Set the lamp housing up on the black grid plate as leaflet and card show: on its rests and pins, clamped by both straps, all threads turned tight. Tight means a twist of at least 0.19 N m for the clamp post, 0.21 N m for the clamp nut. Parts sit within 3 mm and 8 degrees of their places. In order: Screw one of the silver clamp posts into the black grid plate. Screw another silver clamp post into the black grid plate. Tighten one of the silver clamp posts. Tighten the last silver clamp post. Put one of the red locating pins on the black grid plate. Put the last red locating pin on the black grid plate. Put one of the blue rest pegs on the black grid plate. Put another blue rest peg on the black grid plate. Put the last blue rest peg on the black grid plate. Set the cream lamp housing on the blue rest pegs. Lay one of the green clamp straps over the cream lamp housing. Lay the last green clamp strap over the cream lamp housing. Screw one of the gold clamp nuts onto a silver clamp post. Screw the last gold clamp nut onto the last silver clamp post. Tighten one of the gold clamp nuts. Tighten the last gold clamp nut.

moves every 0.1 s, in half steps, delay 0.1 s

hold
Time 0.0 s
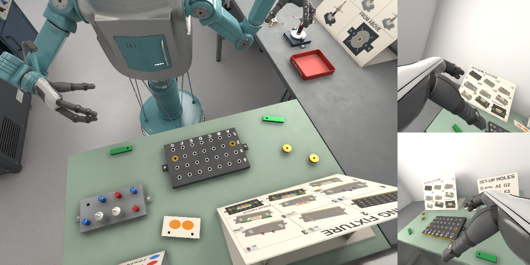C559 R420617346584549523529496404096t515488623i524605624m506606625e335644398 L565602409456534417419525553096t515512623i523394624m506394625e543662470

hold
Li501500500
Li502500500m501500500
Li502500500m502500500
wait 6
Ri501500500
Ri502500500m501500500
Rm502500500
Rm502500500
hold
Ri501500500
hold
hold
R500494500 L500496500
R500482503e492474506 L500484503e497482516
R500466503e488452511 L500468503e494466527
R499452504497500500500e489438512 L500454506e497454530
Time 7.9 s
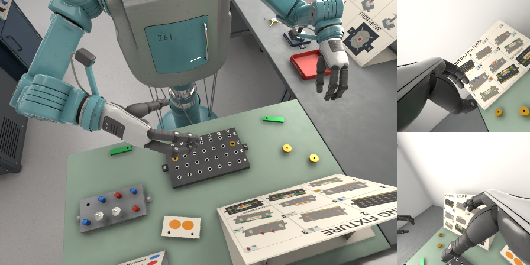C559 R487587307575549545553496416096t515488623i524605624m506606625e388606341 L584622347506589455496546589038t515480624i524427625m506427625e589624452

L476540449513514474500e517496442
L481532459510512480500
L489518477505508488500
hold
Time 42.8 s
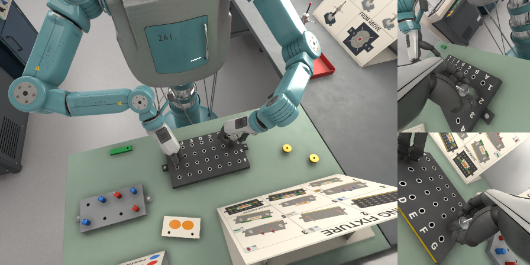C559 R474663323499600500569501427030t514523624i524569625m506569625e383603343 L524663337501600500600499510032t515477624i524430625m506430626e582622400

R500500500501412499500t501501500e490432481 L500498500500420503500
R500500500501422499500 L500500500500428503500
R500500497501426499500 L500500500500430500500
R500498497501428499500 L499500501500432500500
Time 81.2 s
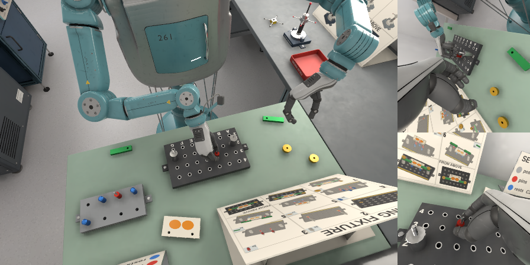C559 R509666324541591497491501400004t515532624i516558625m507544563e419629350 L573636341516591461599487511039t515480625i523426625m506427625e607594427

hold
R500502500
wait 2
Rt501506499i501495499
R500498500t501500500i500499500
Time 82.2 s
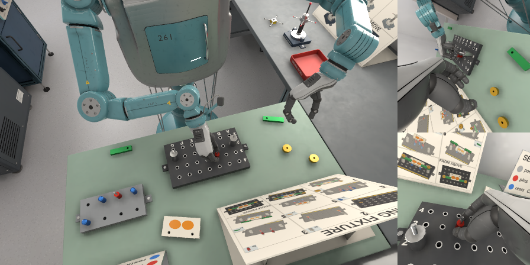C559 R509666324541591498492501400007t515530624i516560626m507544563e419629350 L574636341516591461599487511039t515480625i523426625m506427625e607594427

R500474500t500496500i499506500m500500503
R499450499t500498500m500499504
R493432496497498503500m500498505
R484428494492494506500m500500507e496470475
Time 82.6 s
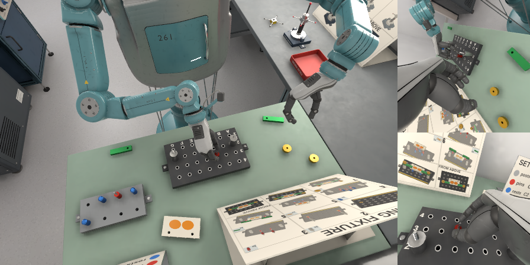C559 R509657323540591497492500400013t515527624i515566626m507543567e419626348 L574636341516591461599487511039t515480625i523426625m506427625e607594427

R471444490485490508500e479470476
R460464485479488511500e461474481
R448484480475486513500m499500502e447480487
R439496478471484514500m499500502e436480494
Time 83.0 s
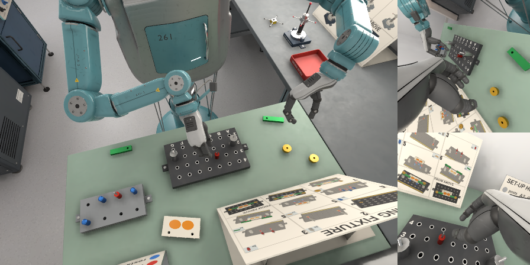C559 R500649320534593487501486401013t515527624i515566626m507543573e412621344 L574636341516591461599487511039t515480625i523426625m506427625e607593427

R436500478470482516500
R436500478471480517500
R433502475474480517500
R430500473477478517500
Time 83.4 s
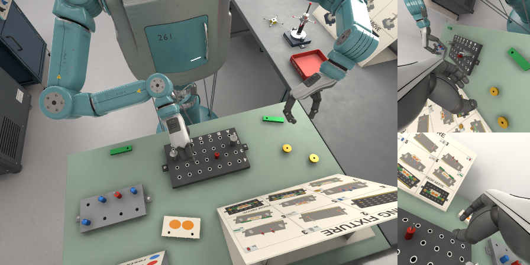C559 R486649314526592471517466408013t515527624i515566626m506543574e396616344 L574636341516591461599487511039t515480625i523426625m506427625e607593427

R423500469480476517500e410454511
R417500466483474519500e407444517
R416500465486472522500e408440525
R415500467490472523500e415440532
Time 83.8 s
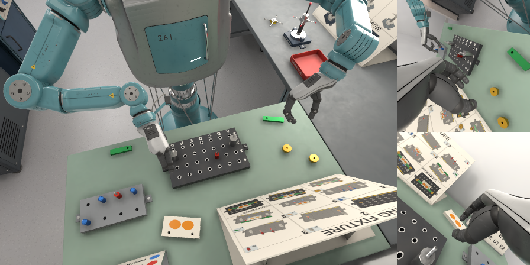C559 R469648307519591463540458418013t515527624i515566626m506543574e377605348 L573636341516591461599487511039t515480625i523426625m506427625e607593427

R417500466494474524500e430440531
R425500467496476526500e445444526
R432498468499478528500
R437500471503482532500
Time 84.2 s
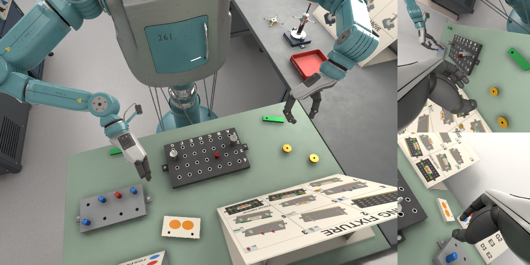C559 R452649300508592462561465429013t515527624i515566626m506543574e364594353 L573636341516591461599487511039t515480625i523426625m506427625e607594427

R442500475505484534500
R445500475505484534500
R445502475503484535500
R446506476505484534500
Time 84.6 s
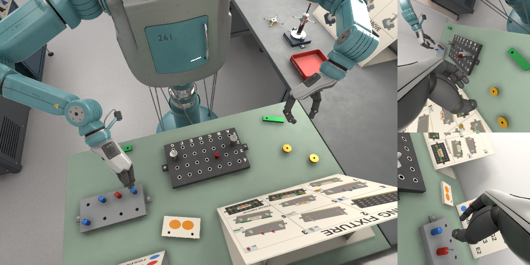C559 R439649295489593464576484436013t515527624i515566626m506543574e362586354 L573636341516591461599487511039t515480625i523426625m506427625e607594427

R454522480504486528500
R465540485504490522500
R480558490502494515500
R490564496
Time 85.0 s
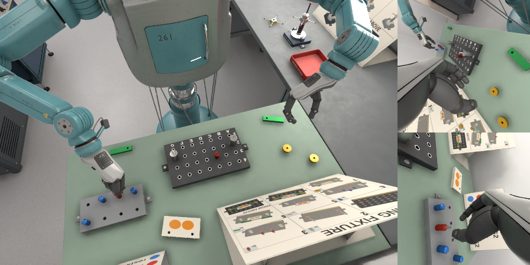C559 R431656291477591466582499442013t515527624i515566626m506543574e363586353 L574636341516591461599487511039t515480625i523426625m506427625e607594427

R496558499e514518491
R500546500499500501500
R500524500
R500510500
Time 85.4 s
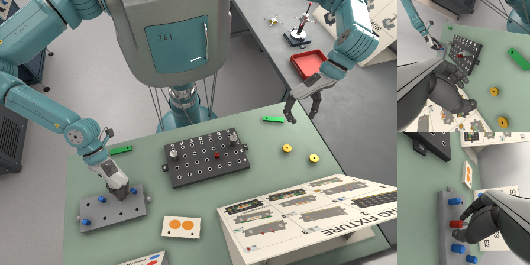C559 R431666291475591465582500443013t515527624i515566626m506543574e365590352 L574636341516591461599487511039t515480625i523426625m506427625e607593427

R500500500
hold
hold
Rt500501500i500498500
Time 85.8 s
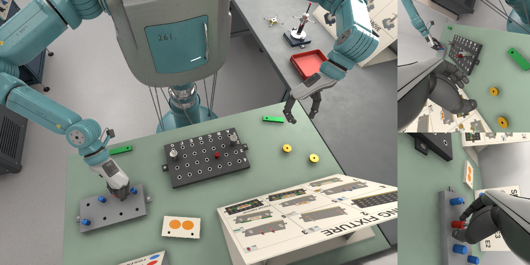C559 R431666291475590465582500443013t515527624i515566626m506543574e365590352 L574636341516591461599487511039t515480625i523426625m506427625e607593427

Rt500506500i500493500
R499500499
Rt500505500i501492500
Rt500505500i501493500
Rt500503499i501495498
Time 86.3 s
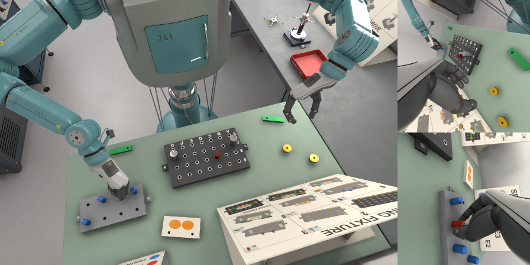C559 R431666291475591465582500443005t515532625i516560627m506543574e365590352 L574636341516591461599487511039t515480625i523426625m506427625e607593427

Rt500507498i501492497m500500498
Rt501511496i502489495m501500497
hold
R499484501m500500497
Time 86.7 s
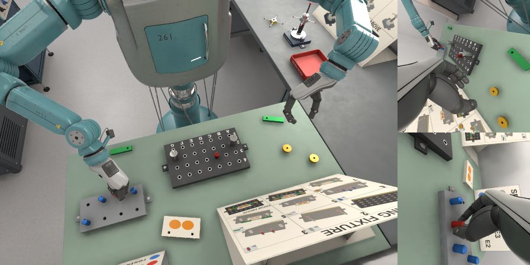C559 R431666291475590465582500443004t515532624i516558626m506544572e365590352 L573636341516591461599487511039t515480625i523426625m506427625e607593427

R501458501m500500497
R510440504500496500500m500500497
R525432511500492500500
R545446522500484500500m500500497
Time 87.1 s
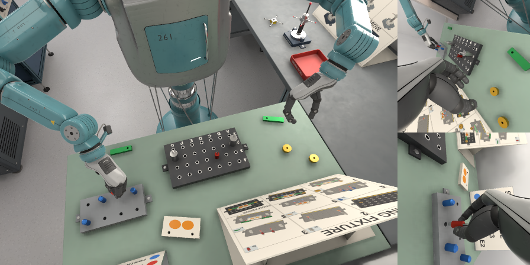C559 R432657292476590465583500444003t515533624i516558625m507544569e363585353 L573636341516591461599487511039t515480625i523426625m506427625e607593427

R567466533500478500500
R586484539500472500500
R595496544500470500500m500500497e542502462
R598500547500468500500
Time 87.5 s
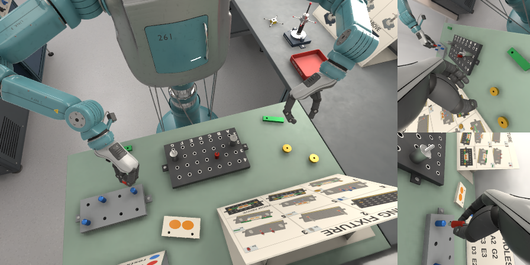C559 R447650299482590461591500459003t515533624i516558625m507544566e369585347 L573636341516591461599487511039t515480625i523426625m506427625e607593427

R598500547501468499500
R598500547503468500500m500501498
R599500545500468500500
R597500544500468500500e569504462
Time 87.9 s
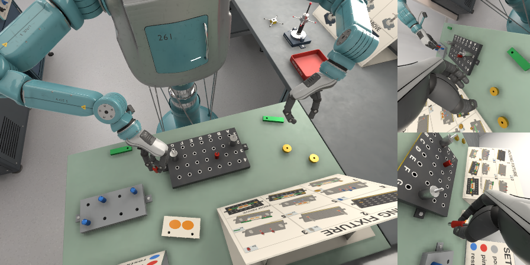C559 R468650309492591459598501481004t515533624i516558625m507545563e381587339 L573636341516591461599487511039t515480625i523426625m506427625e607593427

R596502546500468500500e572500465
R587512540500472500500e568506472
R571528534501476499500
R547542523501484499500
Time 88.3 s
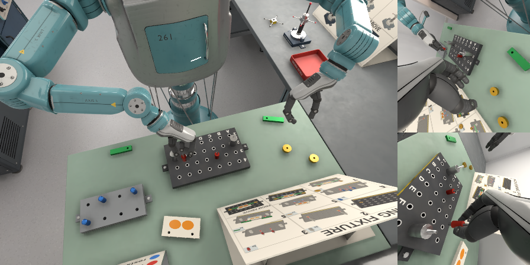C559 R488652318501591458600501503004t515533624i516558625m507545562e396589333 L574636341516591461599487511039t515480625i523426625m506427625e607593427

R523550513501492499500
R507540504499496499500 L500500500
R501520501
hold
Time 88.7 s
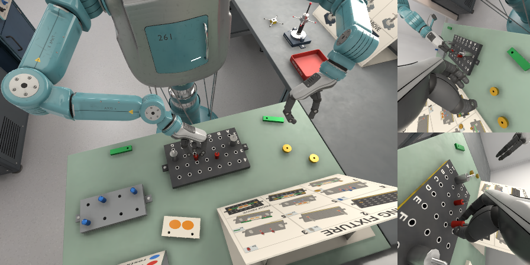C559 R493661320504591458600500509004t515533624i516558625m507545562e399594333 L574636341516591461599487511039t515480625i523426625m506427625e607593427

Rt502510497
hold
R500500500499500499500
R500502500494500497500
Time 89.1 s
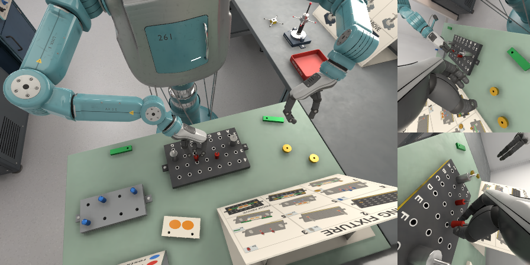C559 R493661320504590458600500509004t516533624i516558625m507545562e399595333 L574636341516591461599487511039t515480625i523426625m506427625e607593427

R500504500491500498500
R500506500491500498500
R501504499491500498500
R500504500496500499500
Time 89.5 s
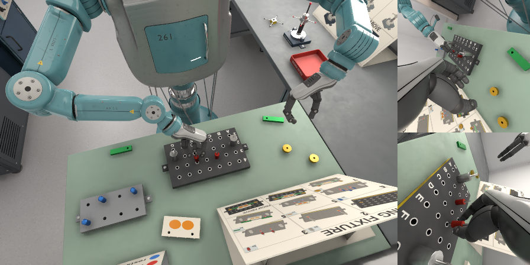C559 R493662320506588453600499509004t516533624i516558625m507545562e398598335 L574636341516591461599487511039t515480625i523426625m506427625e607593427

R500504500
hold
R500506500
R500508500
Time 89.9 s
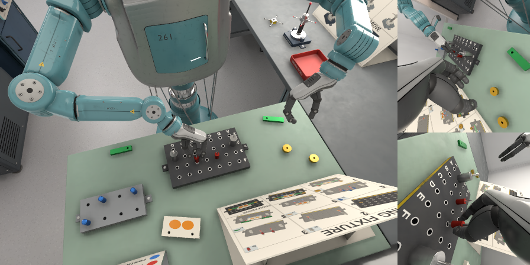C559 R493663320506587452600499509004t516533624i516558625m507545562e398598335 L574636341516591461599487511039t515480625i523426625m506427625e607593427

R500510500
R500512500
R500514500
R500512500
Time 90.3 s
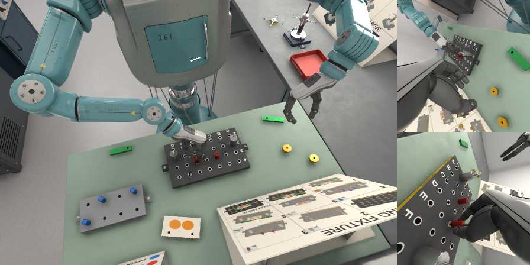C559 R493665320506587452600499509004t516533624i516558625m507545562e398600335 L574636341516591461599487511039t515480625i523426625m506427625e607593427

R500508500
hold
hold
R500500500t502507498i501493498
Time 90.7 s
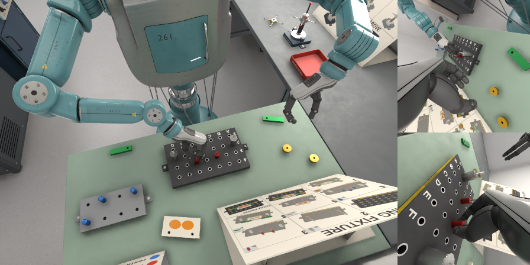C559 R493666320506587451600499509004t516533624i516558625m507545562e398601335 L574636341516591461599487511039t515480625i523426625m506427625e607593427

R500498500t500502500i500498500
Rt500499500i500501500
Rt500499500i500501500
Rt500498500i500502500
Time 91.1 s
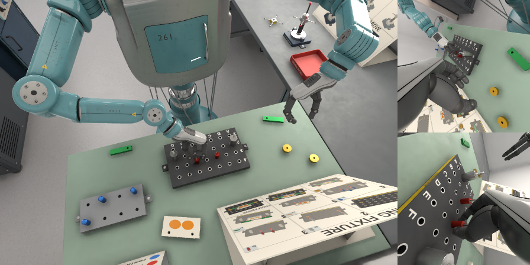C559 R493666320506587452600499509007t516531624i516560626m507545562e398600335 L574636341516591461599487511039t515480625i523426625m506427625e607593427

R500496500t500498500i500502500
R500474500t500496500i499506500m500500502
R499448499t500497500m500499505
R487430494501498499500m500497506e481444488
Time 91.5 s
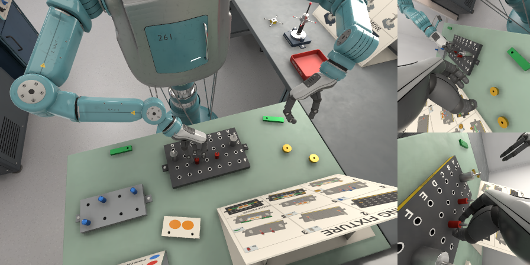C559 R493661320506587451600498509012t515528624i515565626m507544564e397597335 L574636341516591461599487511039t515480625i523426625m506427625e607593427

R472428486504496498500m500499507
R448444475508494497500
R430466464512492495500m500501504
R424484462512490495500
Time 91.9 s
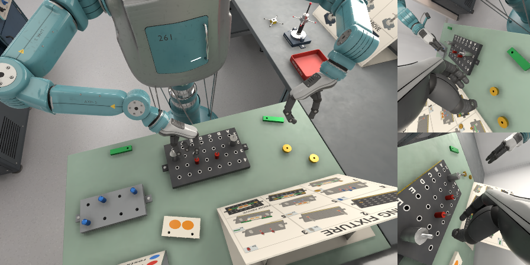C559 R483649315510589456599496513013t515527624i515567626m507543571e386584336 L574636341516591461599487511039t515480625i523426625m506427625e607594427

R426494463512490495500m499500502
R426500463510492495500m499500502
R423500458504494498500e463468523
R420500458501494501500e454502531
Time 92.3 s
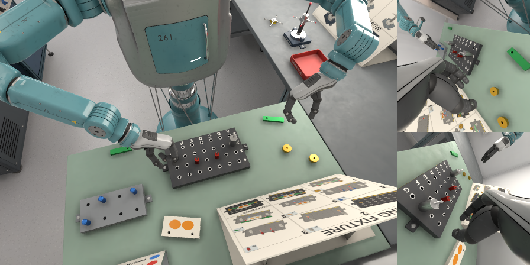C559 R467648307515591462598491519013t515527624i515567626m506543574e377574340 L574636341516591461599487511039t515480625i523426625m506427625e607593427

R416502459500492506500e448520537
R410504457495492509500i500500499e455522535
R416516459492492509500e466518529
R430534467495494509500
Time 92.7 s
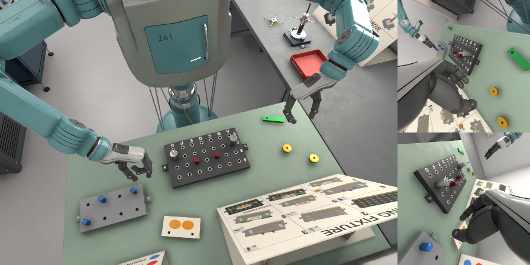C559 R449650298513591461597497524013t515527624i515566625m506543574e367578348 L574636341516591461599487511039t515480625i523426625m506427625e607594427

R453552477496496507500
R474564487
R491562495
R497552500
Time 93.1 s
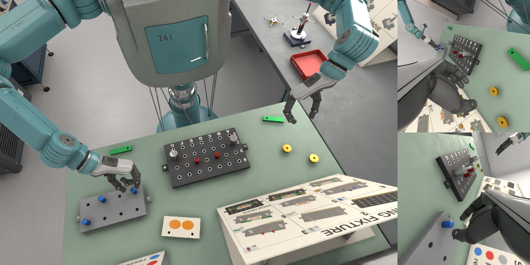C559 R442662295511591460597500526013t515527624i515566625m506543574e368584348 L574636341516591461599487511039t515480625i523426625m506427625e607594427

R500532500
hold
hold
Rt500501500
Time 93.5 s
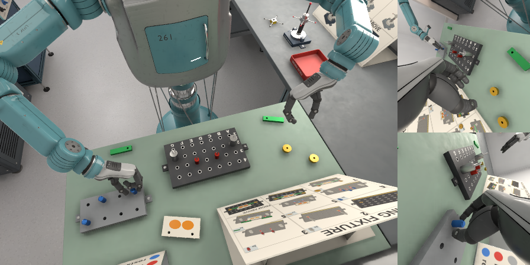C559 R442666295511591459597500526013t515527624i515566625m506543574e369587347 L574636341516591461599487511039t515480625i523426625m506427625e607594427

Rt500505500i500497500
hold
R501500501t500505500i500497500
Rt500504500i500496500
Rt500504500
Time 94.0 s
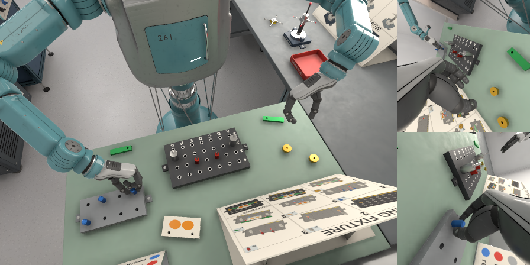C559 R442666295511591459597500526006t516532624i516564625m506543574e369587347 L574636341516591461599487511039t515480625i523426625m506427625e607594427

Rt499504500i500496500
Rt500501499i500499499
Rt500505498i500495498m500500499
Rt501509497i501491497m500500497
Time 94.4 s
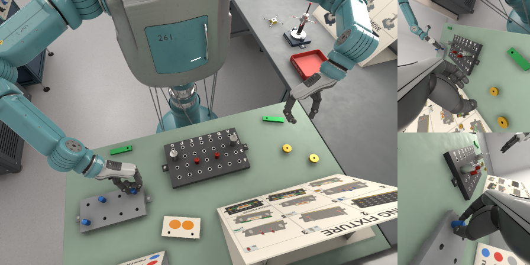C559 R442666295511591459597500526004t515534624i516562625m506543574e369587347 L574636341516591461599487511039t515480625i523426625m506427625e607594427

Rt501510497
R500482500m500500497
R500454500m500500497
R506432503500498500500m500500497e492464503
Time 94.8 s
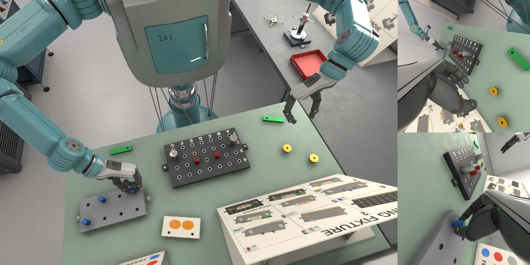C559 R442663295511591459597500526002t515535624i516561625m506544571e367584348 L574636341516591461599487511039t515480625i523426625m506427625e607594427

R516422509500494500500m500500497e493458502
R535432521500488500500
R554454532500482500500m500500497
R575474543500476500500
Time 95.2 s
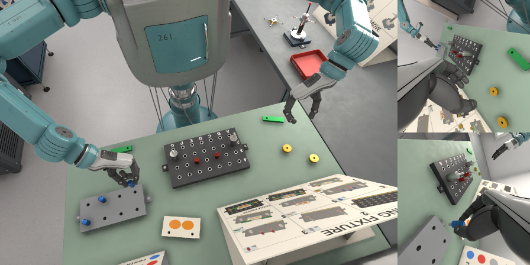C559 R447649298513591460595500532002t515535624i516561625m506544568e368578347 L574636341516591461599487511039t515480625i523426625m506427625e607594427

R586490550500472500500m500500497
R594498554500472500500e554498460
R595500556500470500500m500501498e561494458
R595500556500470500500e564498461
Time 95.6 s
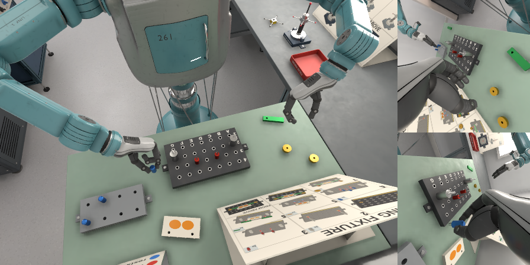C559 R466647309520591463587501550002t515535624i516561625m506544564e378577339 L574636341516591461599487511039t515480625i523426625m506427625e607593427

R595500556501470499500e570504463
R595500556501470499500e576506466
R595500556500470500500e582508468
R592504553500472500500e582512474
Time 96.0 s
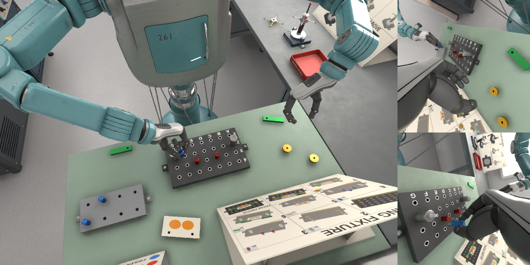C559 R487647321528591469574500568003t515535624i516561625m506545564e395578332 L574636341516591461599487511039t515480625i523426625m506427625e607593427

R586508550499472499500e582516480
R570526541500476497500e573526487
R553546531501484499500e558538495
R532558518500490500500e540542501
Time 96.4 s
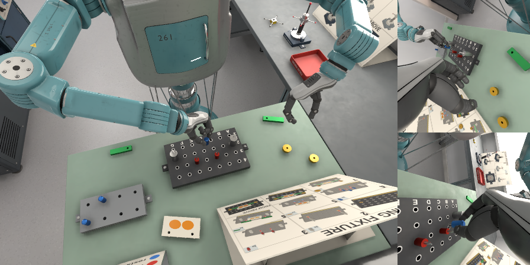C559 R504651331534591475560500580003t515535624i516561625m506545564e410583329 L574636341516591461599487511039t515480625i523426625m506427625e607593427

R516560509
R504542504
R500518500
hold
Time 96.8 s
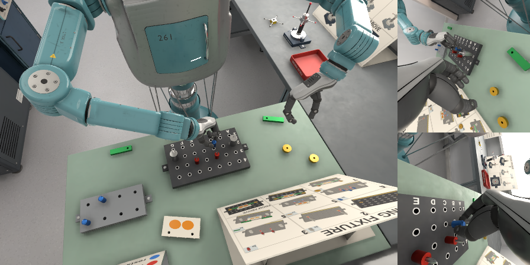C559 R507661333535591476557500582003t515535624i516561625m506545564e413589330 L574636341516591461599487511039t515480625i523426625m506427625e607594427

hold
R500502500501500499500
R500506500504500498500
R500508500
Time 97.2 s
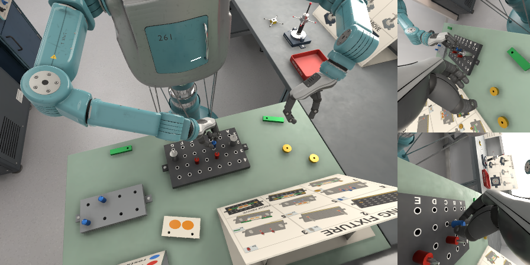C559 R507661333535591476557499582003t515535624i516561625m506545564e413591330 L574636341516591461599487511039t515480625i523426625m506427625e607594427

R499506499
R500508500
R500510500
R500512500
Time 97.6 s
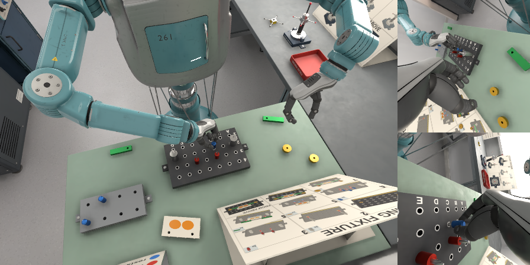C559 R507663333535591477557498582003t515535624i516561625m506545564e413592330 L574636341516591461599487511039t515480625i523426625m506427625e607594427

R500512500
R500512500
R500510500
R500506500
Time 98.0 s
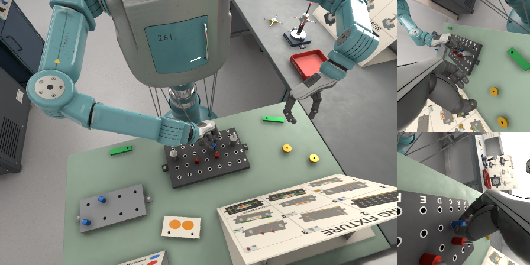C559 R507666333535591477557498582003t515535624i516561625m506545564e414594331 L574636341516591461599487511039t515480625i523426625m506427625e607594427

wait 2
R500500500t501504499i501496499
R500498500t501500500i500499500
Rt500499500i500501500
Rt500498500i500502500
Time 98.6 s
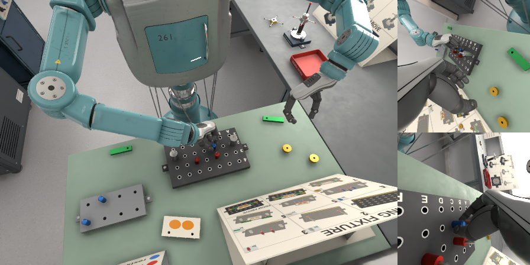C559 R507666333535591477557498582004t516534624i516562625m506545564e414594331 L574636341516591461599487511039t515480625i523426625m506427625e607594427

Rt500498500i500502500
R500496500t500498500i500503500
R500476500t500496500m500500502
R499452499e493464493
